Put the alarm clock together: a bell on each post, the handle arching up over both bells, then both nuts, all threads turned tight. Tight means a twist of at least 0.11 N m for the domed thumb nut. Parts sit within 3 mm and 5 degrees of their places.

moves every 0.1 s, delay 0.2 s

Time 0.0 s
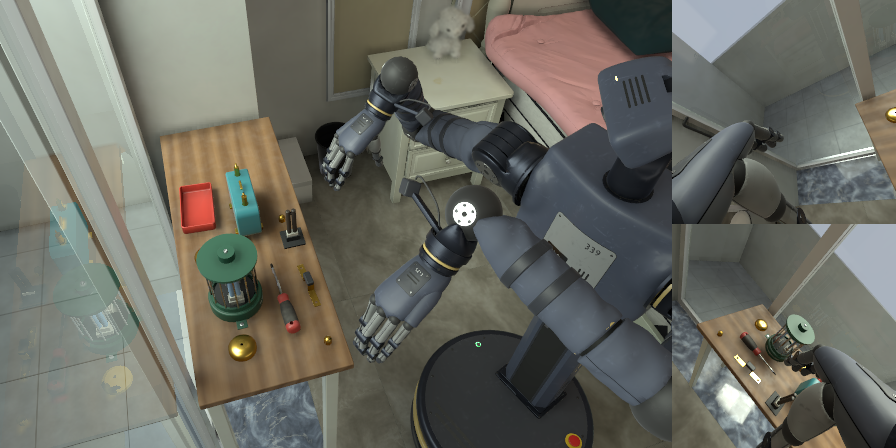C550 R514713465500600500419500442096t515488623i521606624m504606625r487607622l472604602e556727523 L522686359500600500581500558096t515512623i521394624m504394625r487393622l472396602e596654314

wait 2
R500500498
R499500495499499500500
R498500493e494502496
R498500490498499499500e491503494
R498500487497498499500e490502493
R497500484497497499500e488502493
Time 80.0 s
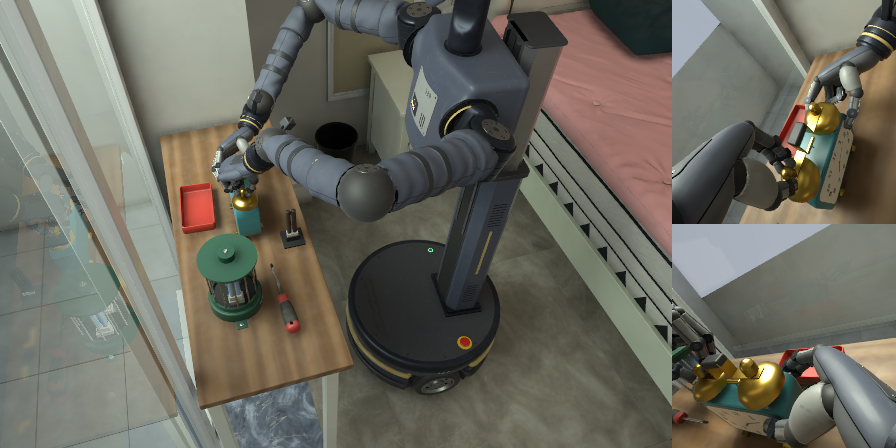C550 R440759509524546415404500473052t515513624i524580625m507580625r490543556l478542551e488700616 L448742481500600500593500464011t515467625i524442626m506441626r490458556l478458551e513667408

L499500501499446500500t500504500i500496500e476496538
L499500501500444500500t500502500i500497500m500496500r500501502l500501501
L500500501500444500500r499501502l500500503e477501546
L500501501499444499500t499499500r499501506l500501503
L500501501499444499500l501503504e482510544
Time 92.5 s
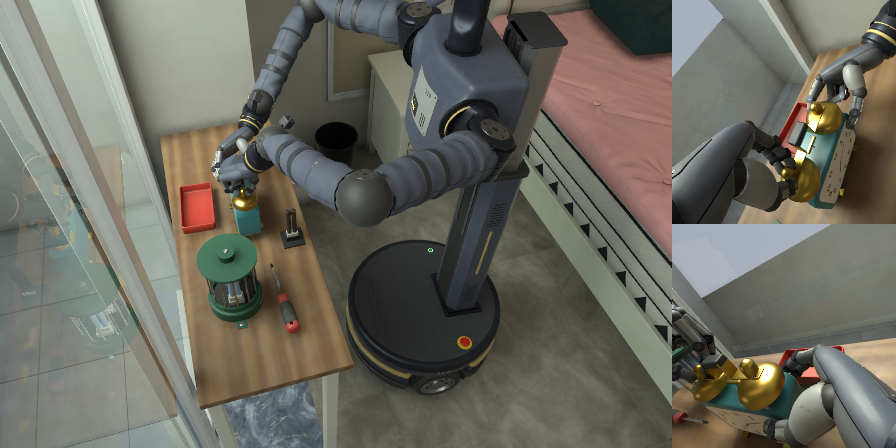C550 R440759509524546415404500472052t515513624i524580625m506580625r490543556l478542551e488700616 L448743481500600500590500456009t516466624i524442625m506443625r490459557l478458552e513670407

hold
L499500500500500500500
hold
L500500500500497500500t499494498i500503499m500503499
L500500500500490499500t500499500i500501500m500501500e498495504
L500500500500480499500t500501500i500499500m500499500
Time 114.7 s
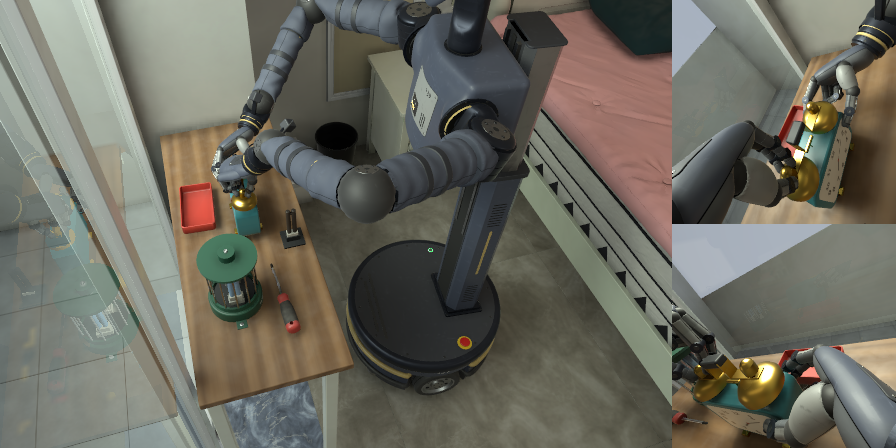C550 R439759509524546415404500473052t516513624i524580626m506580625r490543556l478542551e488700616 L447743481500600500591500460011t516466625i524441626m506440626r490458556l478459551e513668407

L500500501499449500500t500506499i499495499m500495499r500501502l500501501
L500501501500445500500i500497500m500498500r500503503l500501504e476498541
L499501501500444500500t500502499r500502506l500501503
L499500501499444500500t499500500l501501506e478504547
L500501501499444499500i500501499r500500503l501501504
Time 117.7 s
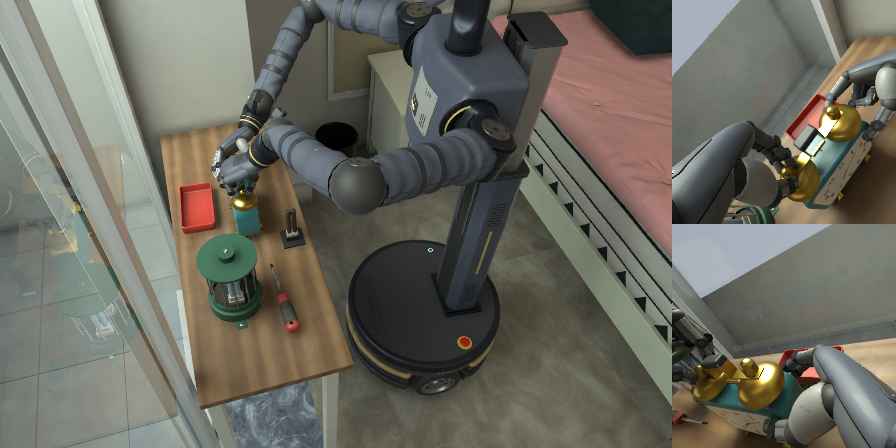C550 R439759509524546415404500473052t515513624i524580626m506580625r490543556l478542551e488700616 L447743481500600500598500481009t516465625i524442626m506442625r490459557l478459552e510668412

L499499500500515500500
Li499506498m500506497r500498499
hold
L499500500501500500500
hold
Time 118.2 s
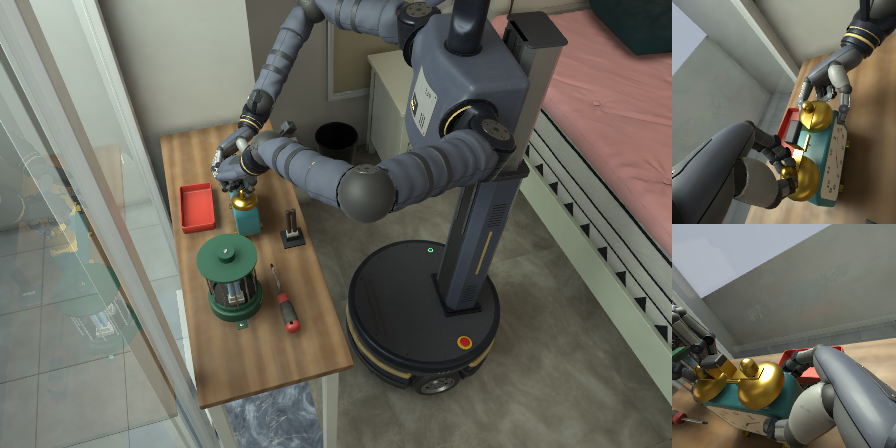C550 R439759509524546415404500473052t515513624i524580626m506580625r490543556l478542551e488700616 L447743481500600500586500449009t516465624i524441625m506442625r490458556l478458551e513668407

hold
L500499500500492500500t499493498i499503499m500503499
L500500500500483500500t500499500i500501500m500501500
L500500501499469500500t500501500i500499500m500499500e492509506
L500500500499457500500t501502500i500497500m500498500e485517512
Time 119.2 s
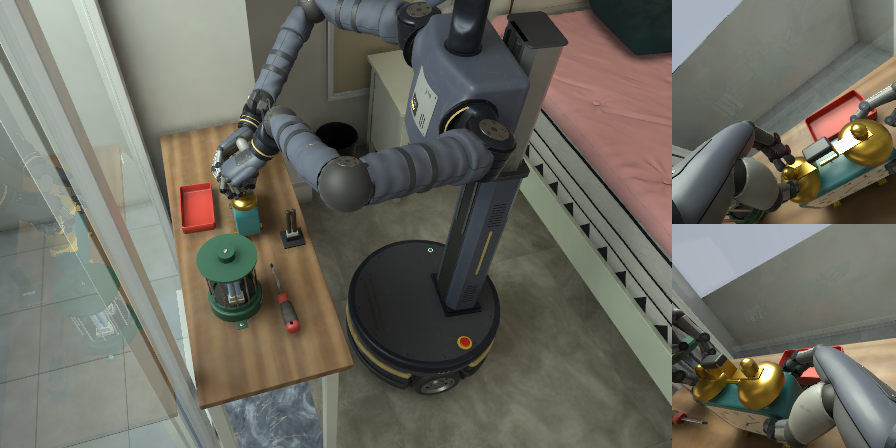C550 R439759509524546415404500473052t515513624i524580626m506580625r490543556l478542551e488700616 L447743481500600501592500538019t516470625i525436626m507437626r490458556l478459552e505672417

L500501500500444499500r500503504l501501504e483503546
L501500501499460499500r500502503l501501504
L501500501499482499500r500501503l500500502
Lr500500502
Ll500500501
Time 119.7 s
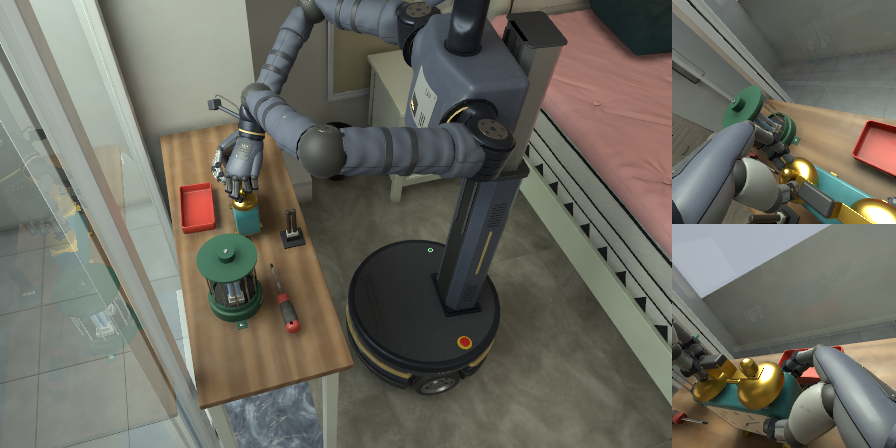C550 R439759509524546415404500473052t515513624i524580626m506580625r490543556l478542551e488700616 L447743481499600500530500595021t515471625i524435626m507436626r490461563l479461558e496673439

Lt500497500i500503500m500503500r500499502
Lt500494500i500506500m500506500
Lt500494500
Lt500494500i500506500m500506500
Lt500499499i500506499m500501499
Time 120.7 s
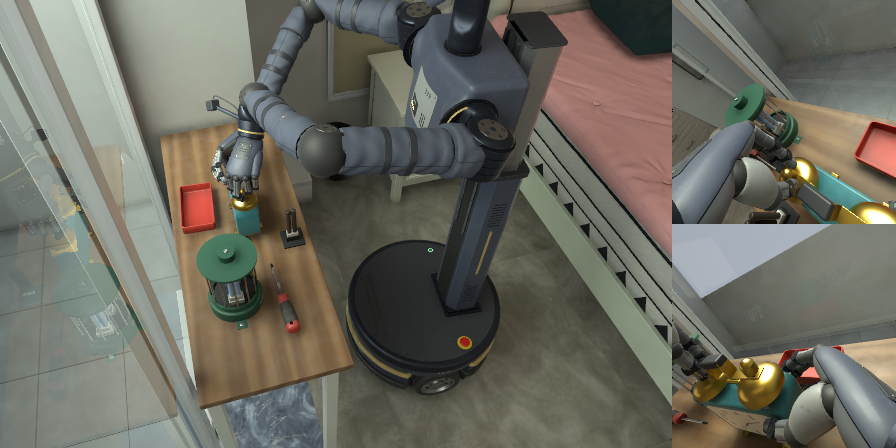C550 R439759509524546415404500473052t515513624i524580626m506580625r490543556l478542551e488700616 L447743481500600500529500596010t515468625i524444626m507441626r490460566l479461560e496674440

L500500499500534500500r500500497l501499497
L500500499500545500500r500500497e513489468
L500500499500548500500
L500500499500549500500t500487496i499505498r500500497l500500498
L500500499500549500500t500486496l500500498e521499460
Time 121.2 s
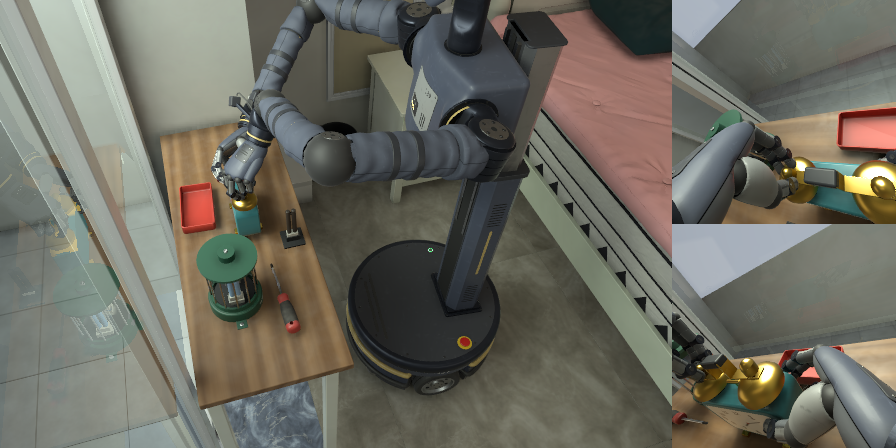C550 R439759509524546415404500473052t515513624i524580626m506580625r490543556l478542551e488700616 L447743481500600500572500570009t516466625i524443625m506442626r490460561l479460555e499671431

L500500499501549500500t500485495i498506498m500506497r500499497l500500498
L500500499501549500500l500499498e522503466
L500500499501545500500
L500500499501541501500t499486496r499499498l500499498e515498482
L499500499501535501500
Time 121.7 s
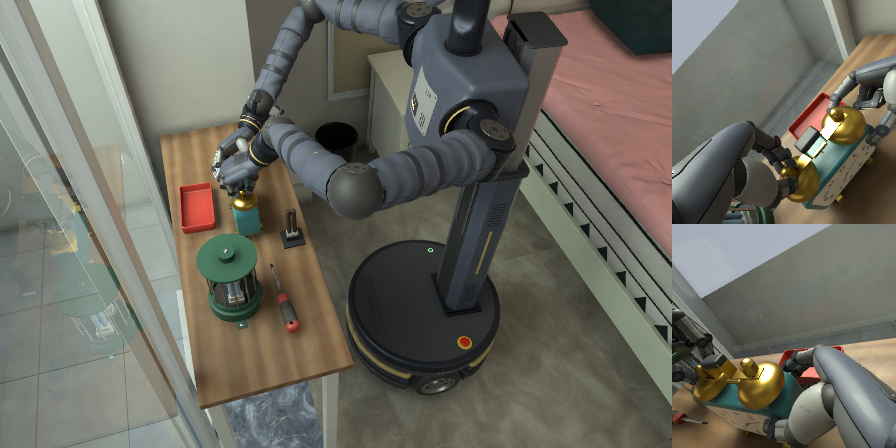C550 R439759509524546415404500473052t515513624i524580626m506580625r490543556l478542551e488700616 L447743481500600500599499487008t516465625i524443626m506442626r491459558l479459552e509671412

L499499499500520501500
Rt499529494i498485498m500484496 L499499499500507500500r500498499
hold
hold
L500500499500492500500t499491497i499505498m500505498
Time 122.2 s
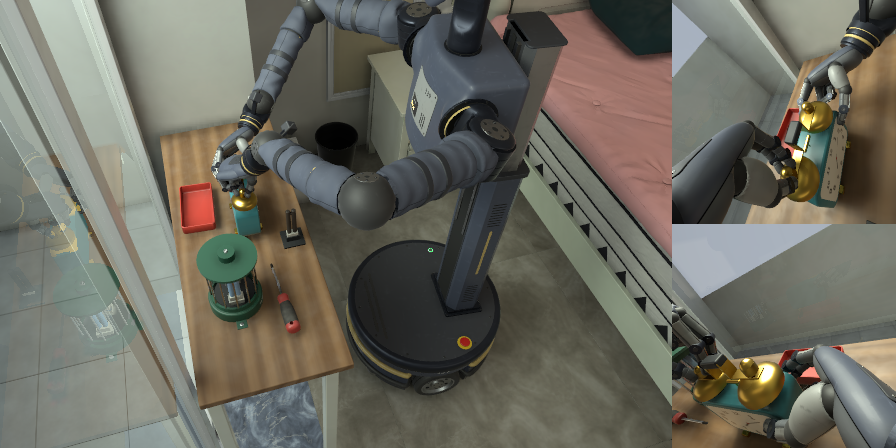C550 R439759509524546415404500473052t515513624i524580626m507580625r490543556l478542551e488700616 L447743481500600500586500449009t516465625i524442626m506442626r490458556l478458551e514671406

L500500500500482499500t500497499i500502499m500502499r500501500
L500500500500469499500t500501500i500499500m500499500
L500500500500458500500t501502500i500497500m500498500
L499500500500450500500t501504500i500496500m500497500
L499500501500445500500t500504500i500496500m500496500l500500501
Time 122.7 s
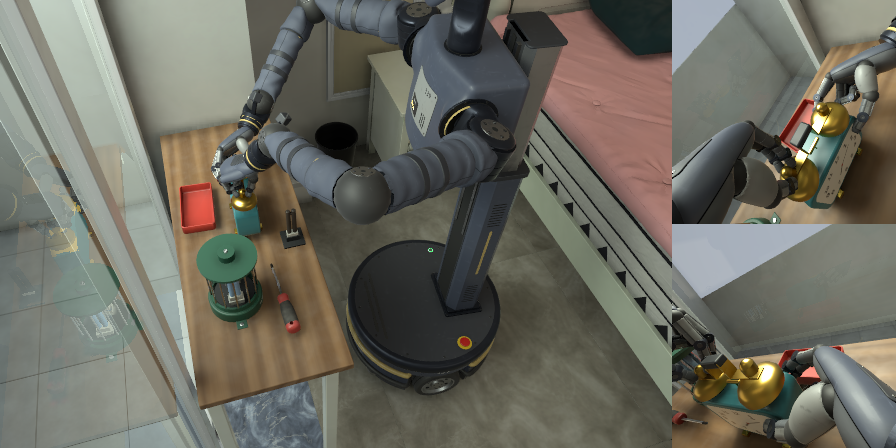C550 R439759509524546415404500473052t515513624i524580626m507580625r490543556l478542551e488701616 L447743481501600500598499480011t515467625i524441626m506440626r490458556l478459551e512670408

L499500501499444500500t500504500i499495500r500500503l500501503e475497545
L500501501499444500500i499497500r500501503
L500500501500443500500t500501499m500499499r500502507l501502506
L500501501500444499500r500500504l500501504e482512543
L500501501500461499500t500499500r500501503l500500503
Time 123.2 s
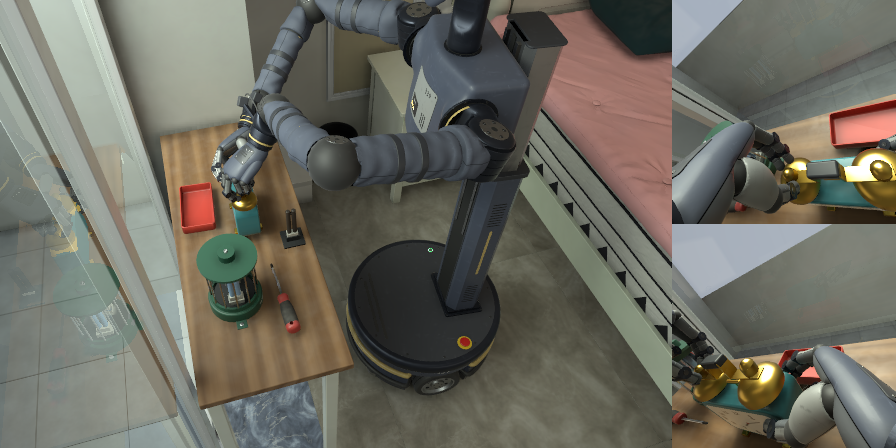C550 R439759509524546415404500473052t515513624i524580626m507580625r490543556l478542551e488701616 L447743480499600500569500573021t515472625i523435626m506436626r490458558l478460553e501670427

L501501502499483499500r500500502l500500502
L501501500
Lr500500502
Lr500500502l501500501
hold
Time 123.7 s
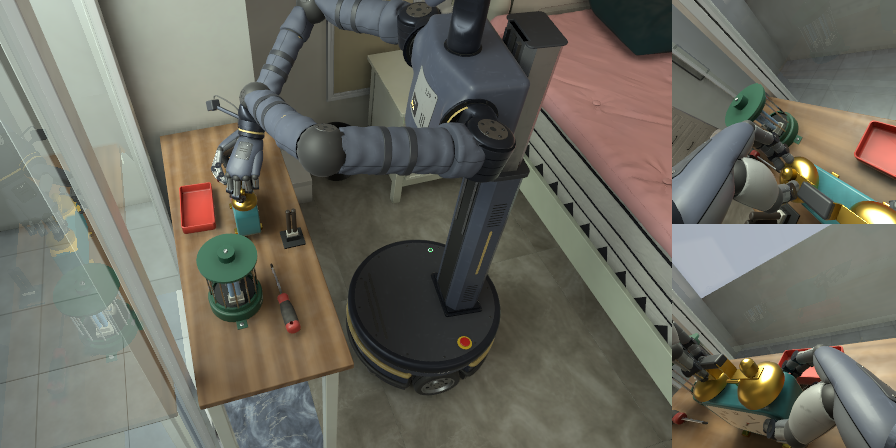C550 R439759509524546415404500473052t515513624i524580626m507580625r490543556l478542551e488700616 L447743481500600500529501596021t516471625i523435626m506435625r490459564l478461558e496674440

Lt499494500i500506500m500504501r500500502
Ll500500501
Lt500494500i500506500m500505500
L500500500t500499499i500506499m500506499
Li500506499m500506499
Lt500495498i500502499m500501499
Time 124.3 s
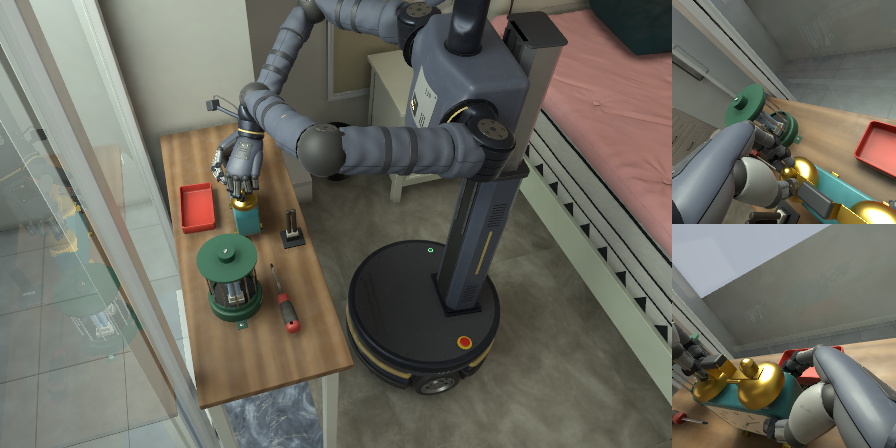C550 R439759509524546415404500473052t515513624i524580626m507580625r490543556l478542551e488700616 L447743481500600500529500596012t515467625i523441626m506440626r490460566l479461560e496674440

Lt501489498i500502499m500501499r500500499l500500499
Lt501485496i499503499m500503498r500500497l500500497
L500500500500506500500t501485496i499505498m500505498l501500497
L500500499501524500500r500500497
L500500499501540500500i499506498r500500497l501499498e512488470
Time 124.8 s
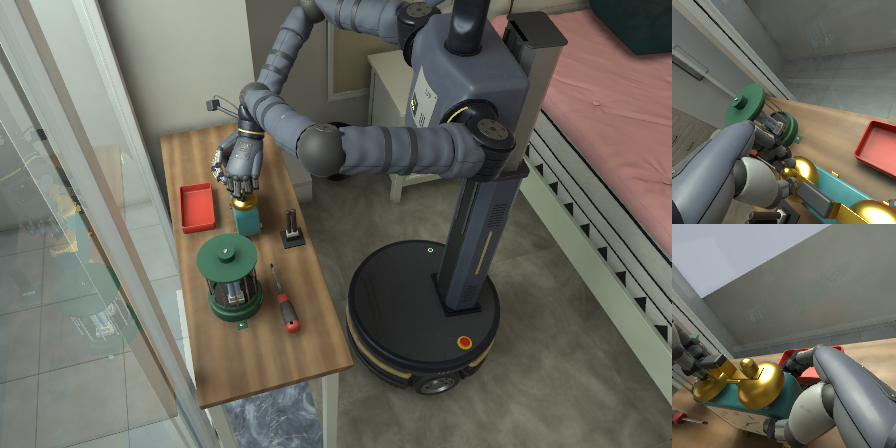C550 R439759509524546415404500473052t515513624i524580626m507580625r490543556l478542551e488700616 L447743481500600500530500595010t515466625i524442626m506441625r490460565l479461558e496674440

L500500499500547500500l500500498
L500499499500549500500r500500497l500500498
L500500499500549500500r500500497l500500498e520497460
L500500499500549501500
L500499499501549500500r499499497l500499498e523501463
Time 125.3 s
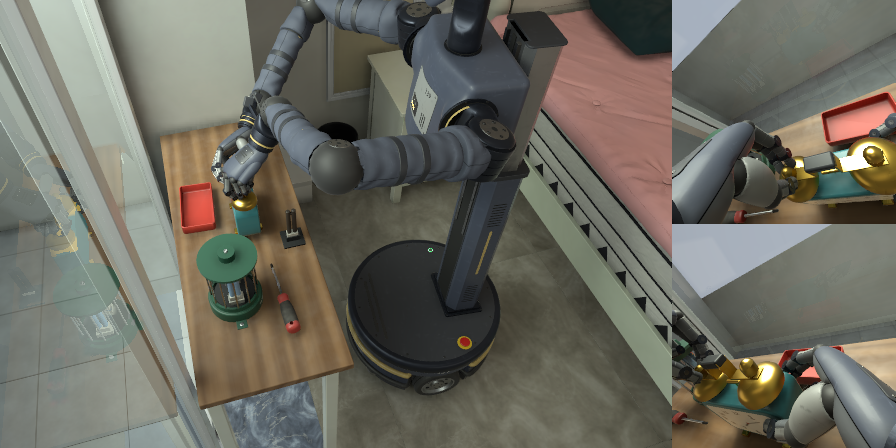C550 R439759509524546415404500473052t515513624i524580626m507580625r490543556l478542551e488700616 L447743481500600500583500556009t515466625i524443625m506441625r491460561l479460555e501670425

L500500499501548500500
L500500499501543501500e517502477
L500500499501539500500r500499498l500499498e513497485
L499499500500528500500
L499499500501513501500
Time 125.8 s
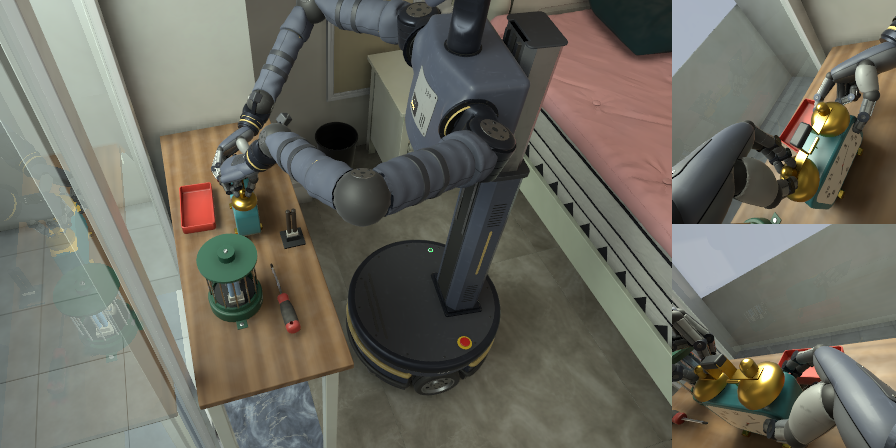C550 R439759509524546415404500473052t515513624i524580626m507580625r490543556l478542551e488700616 L447743481500600500594500466009t516465625i524442626m506441625r490459557l478459552e512670408

Lr500498499
L499499500
Lt500488497
L499500500500495500500t500494499i499503499m500503499r500501500
L499500500499488499500t500500499i500499500m500499500
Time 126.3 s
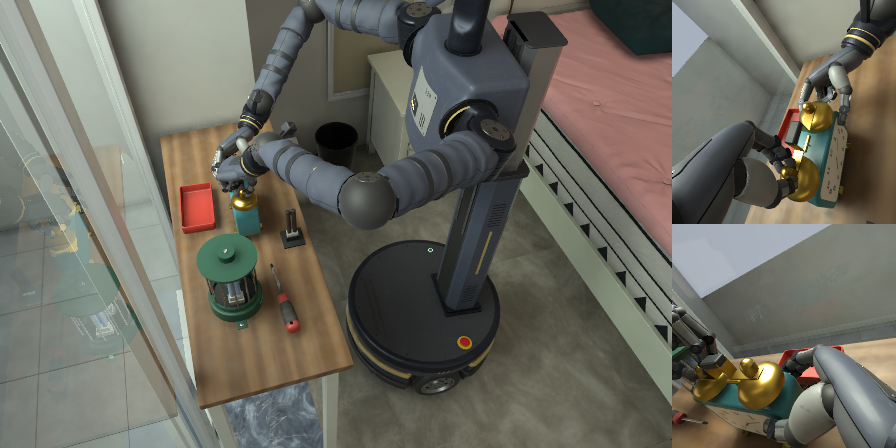C550 R439759509524546415404500473052t515513624i524580626m507580625r490543556l478542551e488700616 L447743481499600501586501449009t516465625i524442626m506441625r490457555l478458551e514670406

L500500500499475499500t500501500i500498500m500498500
L500500501500462500500t500503500i500497500m500497500
L499500501500453500500t500504500i500496500m500496500
L499500501500447500500t500504500i500495500r500501502l500501502
L499500501500444500500i500496500r500501506l500501503e475498543
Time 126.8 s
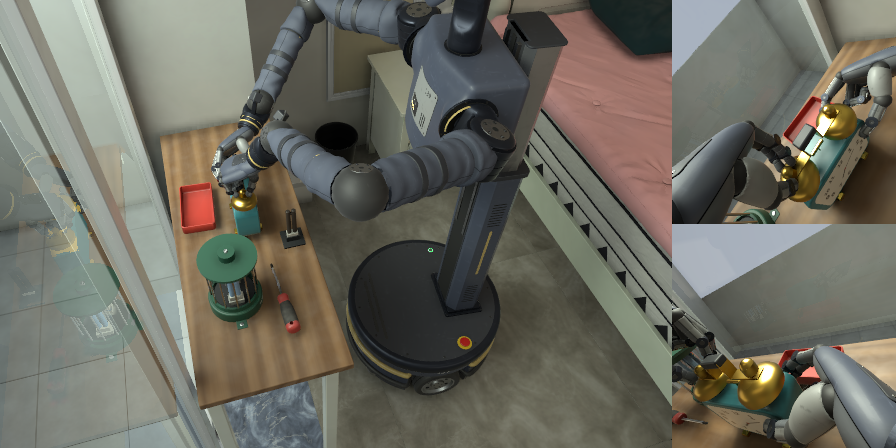C550 R439759509524546415404500473052t515513624i524580626m507580625r490543556l478542551e488700616 L447743481500600500600500491015t515468625i524439626m506438625r490458556l478458551e511669410

L500501501499443500500i499498500r500501505l501502506
L500501501499444499500l500500504e478504547
L501501501500444499500r500499504l500500502
L501501501499452499500l500500502
L501501501499473499500t500499500i500501500
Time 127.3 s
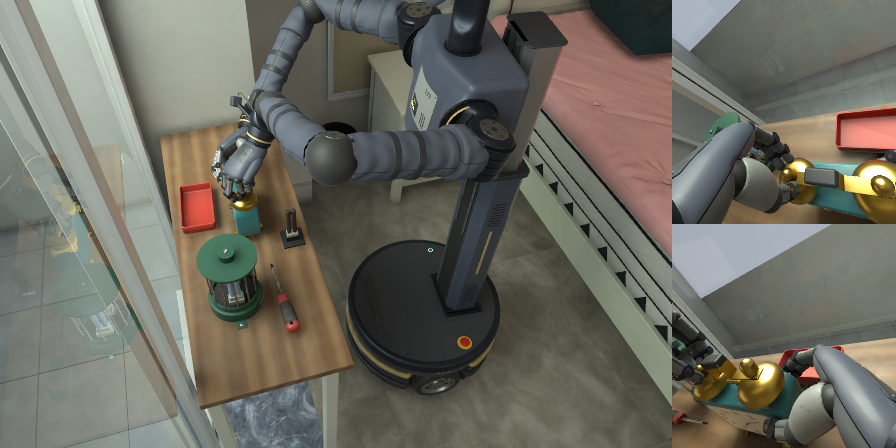C550 R439759509524546415404500473052t515513624i524580626m507580625r490543556l478542551e488701616 L447743481499600501559500581021t515471625i524435626m506436626r490459561l478460556e499670431

Lr500500502
Ll500500502
Lr500501501
L500501500t500493500i500506500m500506500r500501501l501501502
Ll501501501
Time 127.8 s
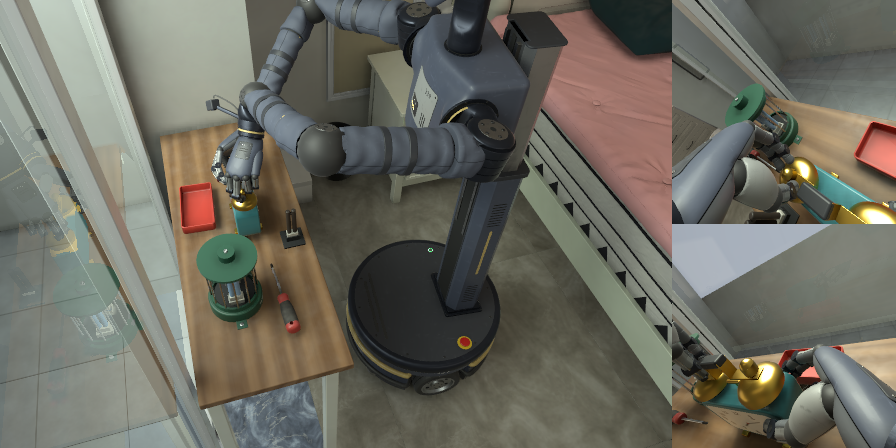C550 R439759509524546415404500473052t515513624i524580626m507580625r490543556l478542551e488700616 L447743481499600500529500596020t515471625i523436626m506436626r490459565l478460559e496673440

Lt500493500i500506500m500506500
Lt500499499i500507499m500501499
Lt500495498i500502499m500503499
Lt501490497i499503499m500505498r500500499l500500499
Lt501487497m500505498r500500497l500500497
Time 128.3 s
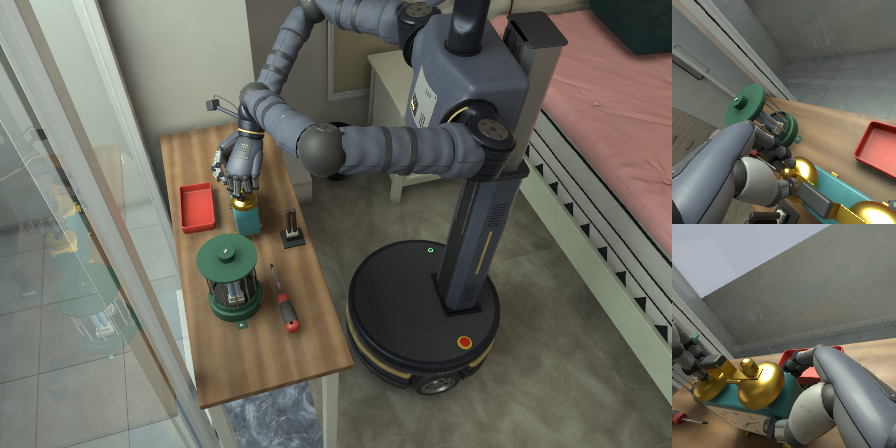C550 R439759509524546415404500473052t515513624i524580626m507580625r490543556l478542551e488700616 L447743481500600500529500596011t515468625i524442626m506440626r490460566l479461560e496673440

Lt501488497i499503499l501500497
L500500500500507500500r500500497
L499500499500526500500i499504498m499505498r500500497l501499497e507490483
L500500499500542500500
L500500499500548500500t500488496i499505498m500506497r499500497
L500500499500549500500t500487496r499500497l500500498e518493461
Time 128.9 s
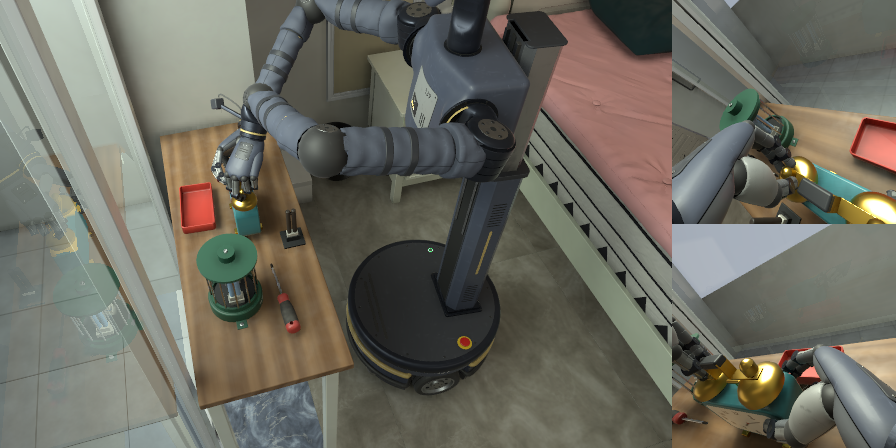C550 R439759509524546415404500473052t515513624i524580626m507580625r490543556l478542551e488700616 L447743481500600500537500593010t515466625i524442626m506440626r491460563l479461557e497672437

L500500499500549500500t499486496l500500498
L500499500501549500500m500505498r500499497l500500498e522500461
Re498496498 L500500499501549500500l500499498
L500500499500547500500
L500500499500542501500e516502478
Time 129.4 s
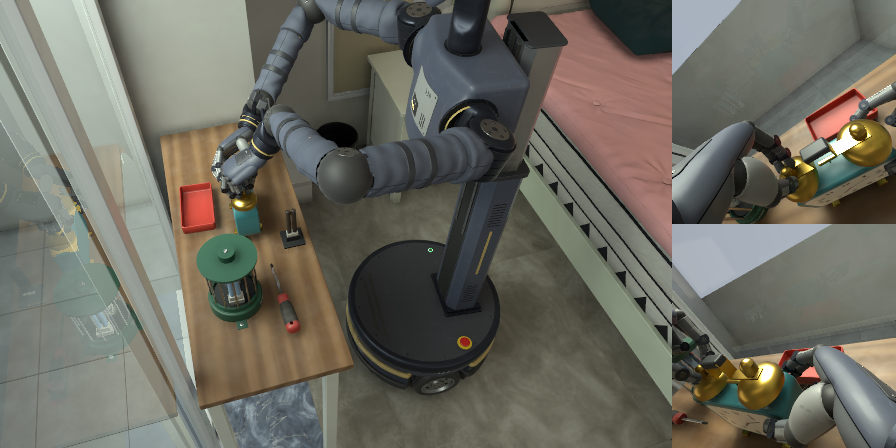C550 R439759509524546415404500473052t515513624i524580626m507580625r490543556l478542551e488701616 L447743481500600500598500521009t516465625i523442625m506441625r490460558l479460553e506669417

L499500499501538500500i499506498m499507497r500499499l500499499e512498486
L499499500501527500500
L499499500501512501500
hold
hold
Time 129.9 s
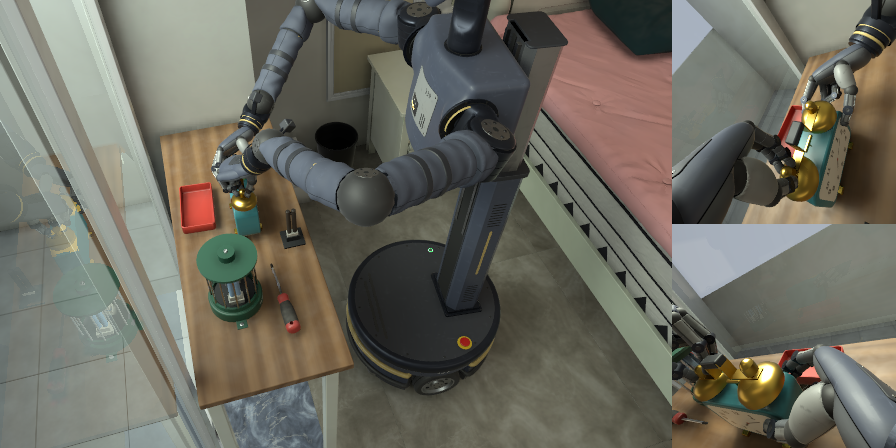C550 R439759509524546415404500473052t515513624i524580626m507580625r490543556l478542551e487700616 L447743481500600499587500451009t516465625i524442625m506441625r490458556l478459551e513669407

L499500500500492499500t499491497i499505499m500504498r500499500
L499500500500483499500t500497500i500501500m500501500r500499500
L499500500500469500500t500501500i500499500m500499500r500501500
L499500500500457500500t501502500i500497500m500498500r500501500
L499500500500450500500t500503500i500496500m500497500
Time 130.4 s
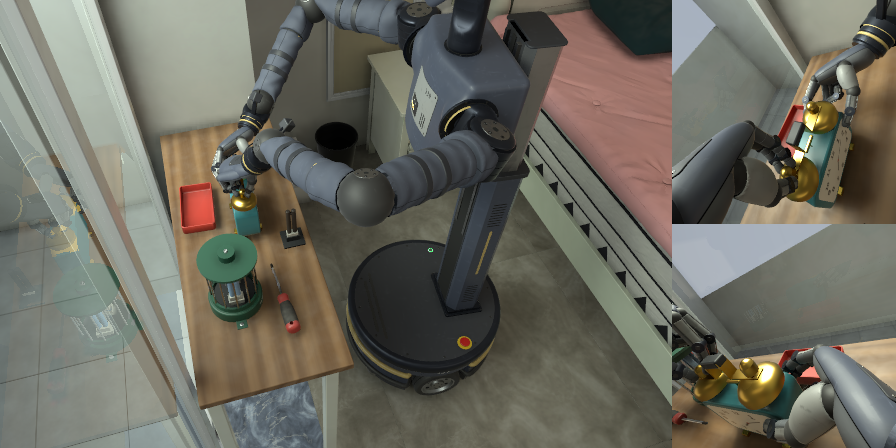C550 R439759509524546415404500473052t515513624i524580626m507580625r490543556l478542551e487700616 L447743481500600500592500460010t516465625i524442626m506441625r490457556l478458551e513669407

L499500500500446500500t500504500i500496500m500495500e476497539
Rt498530493i500486498 L499500501499444500500t500505499i500496500m500497500r500502503l500501501
L500500502499444500500t500503499i500498500r500501506l500502505
L500501501499444499500t500501499m501500500r500501505l500501504e479507546
L500501501500444499500l501501506
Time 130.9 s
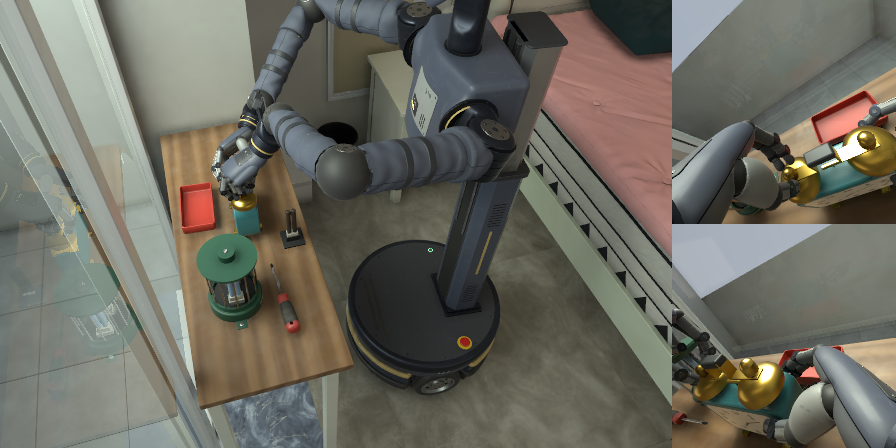C550 R439759509524546415404500473052t515513624i524580626m507580625r490543556l478542551e487700616 L447743480500600501588500548020t516471625i524436626m506436626r490459557l478459551e503668423

L501500501500460499500t499499500r500500502
L502501501499483499500r500500502l501501504
Lr500500502l500500502
Lr500500502
Lt500498500i500503500m500502500r500500503l500500501
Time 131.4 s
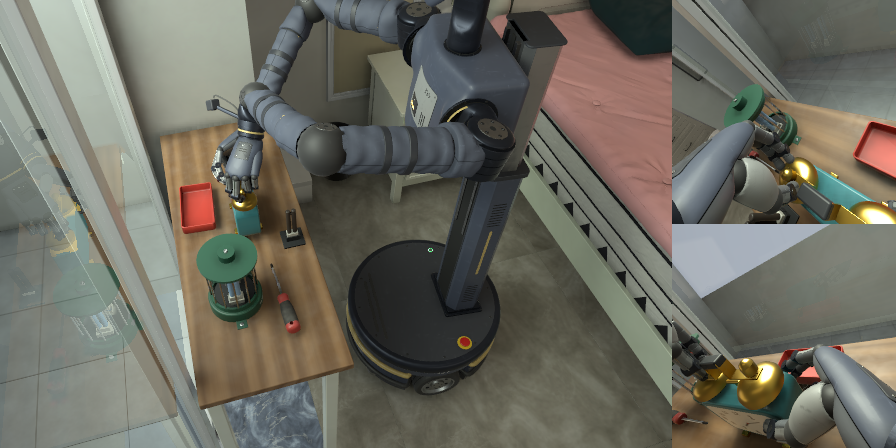C550 R439759509524546415404500473052t515513624i525580626m507580625r490543556l478542551e487700616 L447743481500600500529500596021t515471624i524435626m507436626r490460563l479461558e496673440

Lt500495500i500506500m500506500
Lt500495500i500506500
Lt500495500i500507500m500506500
Lt500500499i500507500
Li500507499m500501499
